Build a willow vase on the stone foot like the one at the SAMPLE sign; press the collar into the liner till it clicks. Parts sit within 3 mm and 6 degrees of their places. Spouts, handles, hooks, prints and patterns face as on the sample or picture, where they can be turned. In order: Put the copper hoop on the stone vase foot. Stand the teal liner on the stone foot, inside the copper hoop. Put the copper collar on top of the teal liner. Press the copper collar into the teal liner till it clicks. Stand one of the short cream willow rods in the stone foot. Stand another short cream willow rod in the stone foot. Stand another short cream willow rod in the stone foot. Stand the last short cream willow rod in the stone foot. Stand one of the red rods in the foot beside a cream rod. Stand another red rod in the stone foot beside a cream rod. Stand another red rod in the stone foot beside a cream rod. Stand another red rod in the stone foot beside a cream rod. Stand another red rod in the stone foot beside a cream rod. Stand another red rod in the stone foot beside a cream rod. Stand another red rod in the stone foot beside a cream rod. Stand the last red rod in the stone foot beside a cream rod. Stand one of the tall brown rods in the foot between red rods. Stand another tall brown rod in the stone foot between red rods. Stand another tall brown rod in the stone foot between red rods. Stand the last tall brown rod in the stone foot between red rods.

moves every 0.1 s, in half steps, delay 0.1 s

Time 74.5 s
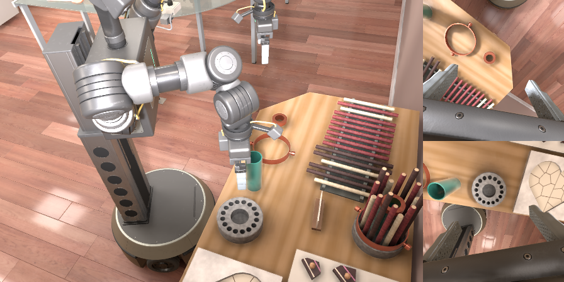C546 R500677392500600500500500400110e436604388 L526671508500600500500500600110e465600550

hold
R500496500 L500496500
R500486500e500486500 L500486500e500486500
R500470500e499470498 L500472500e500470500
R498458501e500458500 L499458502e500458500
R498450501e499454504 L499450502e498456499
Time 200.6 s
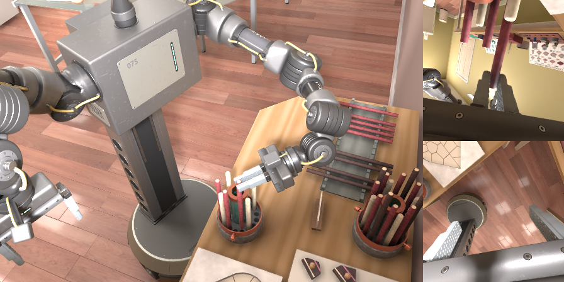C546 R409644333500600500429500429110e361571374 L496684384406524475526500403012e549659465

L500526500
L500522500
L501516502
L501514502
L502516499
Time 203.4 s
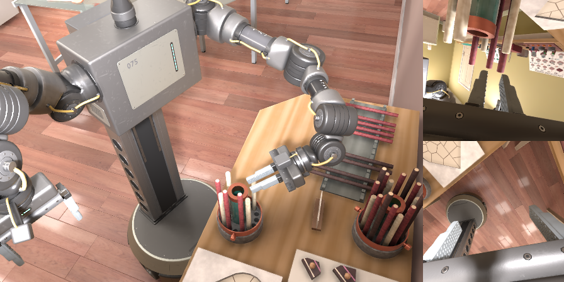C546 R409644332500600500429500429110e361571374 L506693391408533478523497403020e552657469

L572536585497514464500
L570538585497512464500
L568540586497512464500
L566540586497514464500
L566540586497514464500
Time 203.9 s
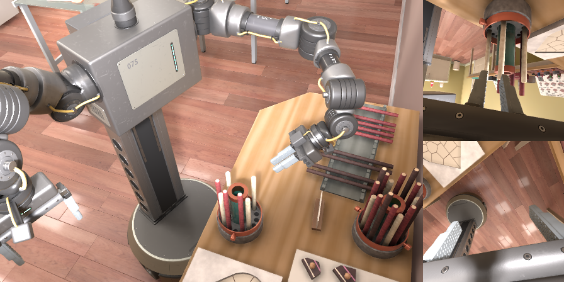C546 R409644333500600500429500429110e361571374 L525702413422561486509488401020e563645485

L566540584497514464500
L567540584499514463500
L568540586499512463500
L567540584497512464500
L567542584497514464500
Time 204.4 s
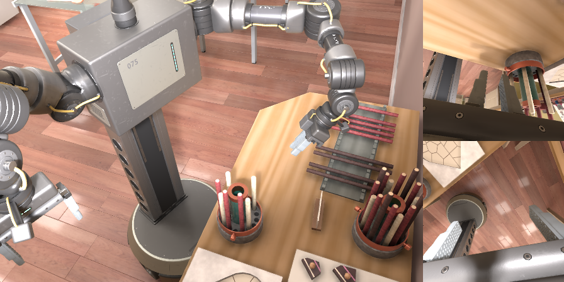C546 R409644333500600500429500429110e361571374 L543713436445583492492485401020e570640501

L567542584497514466500
L569540581497512466500e507490566
L571540581497512464500
L569538581497512464500
L569536581497512464500
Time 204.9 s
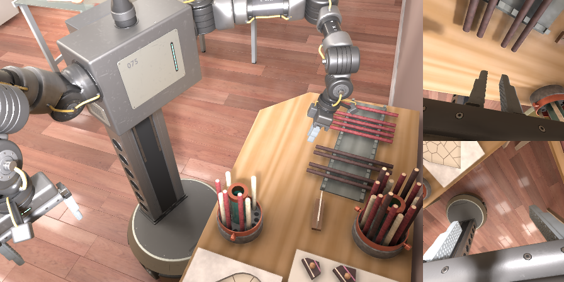C546 R409644333500600500429500429110e361571374 L562725458474596493475487404020e572638520

L571536583497514464500
L571534583497514464500
L566532580497512464500
L563528574497510466500
L553524560499508471500
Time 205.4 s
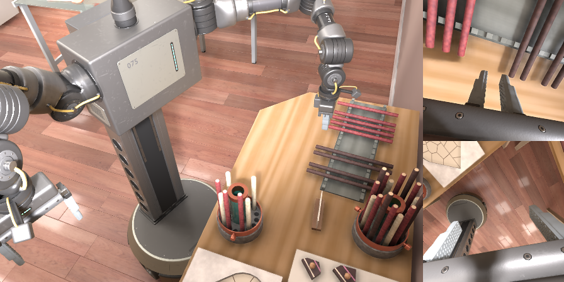C546 R409644333500600500429500429110e361571374 L581734480506599491460494408020e571641541

L541522547499508480500
L526522528498506486500
L511522512
L502516501
L499506498
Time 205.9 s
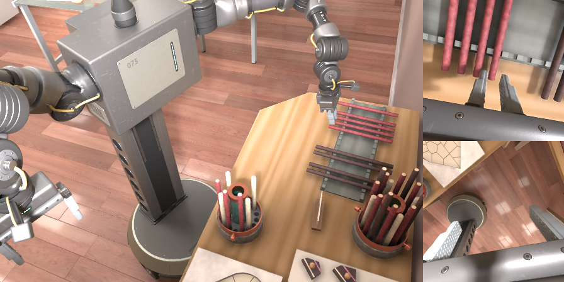C546 R409644333500600500429500429110e361571374 L590740491522597489455500411020e569644552

hold
hold
hold
L501516502
L500530500
L500534500
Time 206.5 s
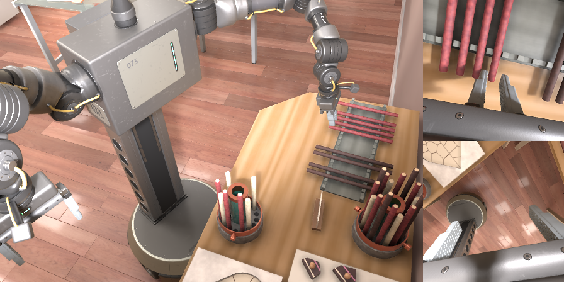C546 R409644333500600500429500429110e361571374 L590742491522597489455500411020e569645552

L500528500
L500520500
L498514501
L500508500
L500504500
